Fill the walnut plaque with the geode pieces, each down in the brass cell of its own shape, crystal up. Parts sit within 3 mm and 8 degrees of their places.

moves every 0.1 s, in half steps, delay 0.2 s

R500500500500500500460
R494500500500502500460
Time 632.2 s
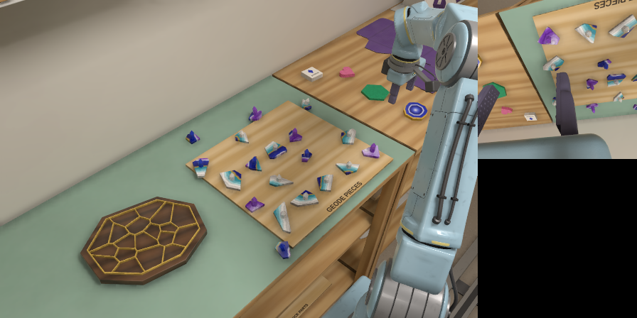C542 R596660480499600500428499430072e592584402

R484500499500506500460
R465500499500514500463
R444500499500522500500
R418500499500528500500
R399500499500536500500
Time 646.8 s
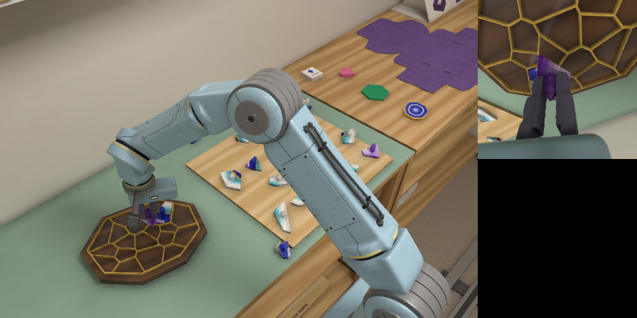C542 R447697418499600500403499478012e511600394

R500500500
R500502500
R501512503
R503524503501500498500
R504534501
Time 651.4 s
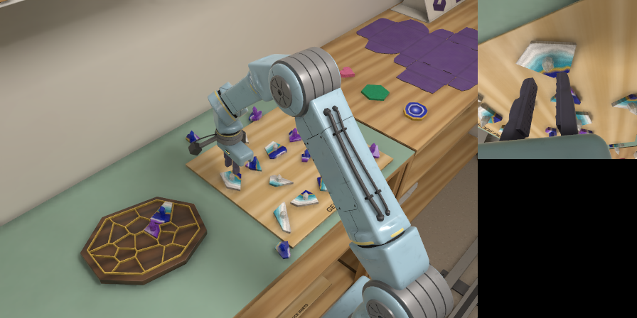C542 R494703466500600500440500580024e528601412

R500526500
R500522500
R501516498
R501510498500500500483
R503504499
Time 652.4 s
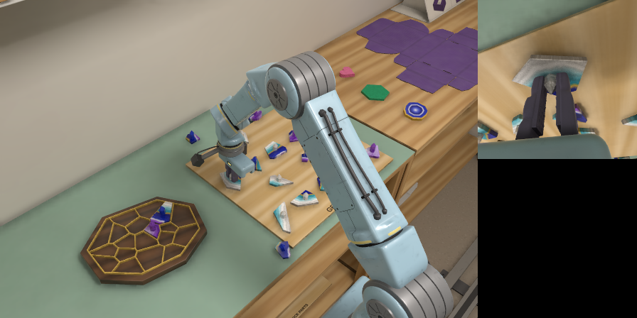C542 R495712465499600499440500580012e528604415

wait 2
R500488500
R500472500
R499454497502498501500
R497444497500492500500
R494442492500480500500
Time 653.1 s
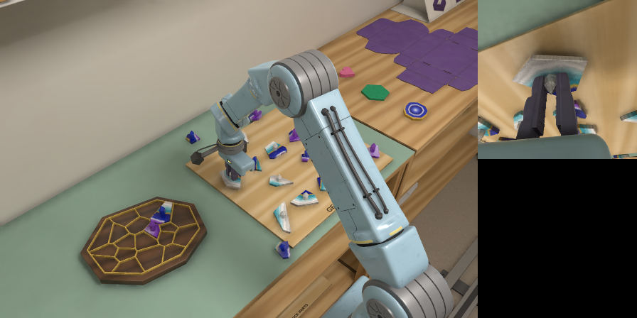C542 R495709465499600499440500580012e528602414

R492446487500466500500
R485462481501452498500
R480478477501440498500
R477492474500432500500
R478498470500428500500
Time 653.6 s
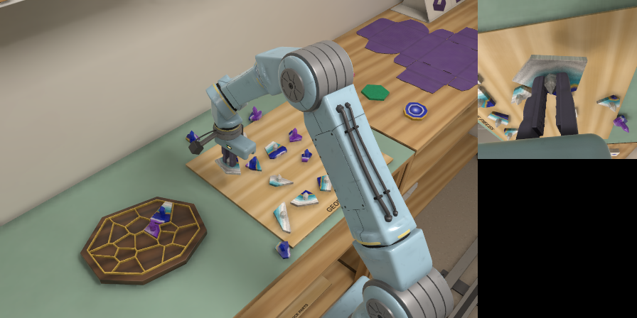C542 R492695462499600500422499562012e532595408

R478500472500428500500
R478500472500428500500e511498506
R478500472500428500500e511498506
R476500469500426500500e507500504
R478500470502426501500
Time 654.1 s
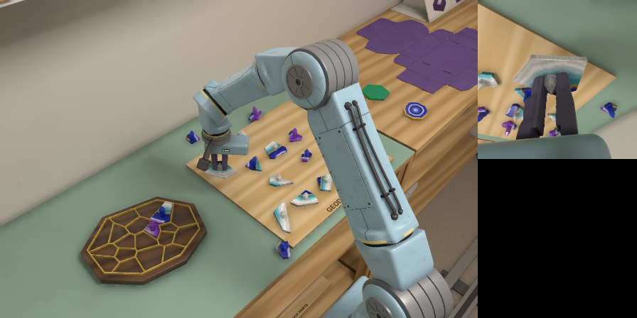C542 R486694454499600499400499500012e535594408

R478500470502426501500
R478500472500428500500
R476500471500426500500
R478500472500428500500
R478500470501428498500
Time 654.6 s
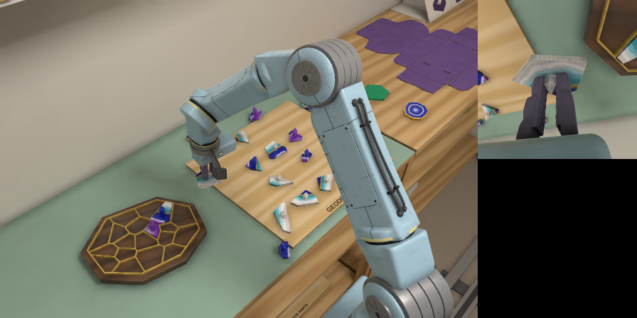C542 R480694446499600499425499434012e536594409

R478500472500428500500
R476500471500428500500
R478500472500426500500e500510513
R476500469500426500500
R478502472500428500500
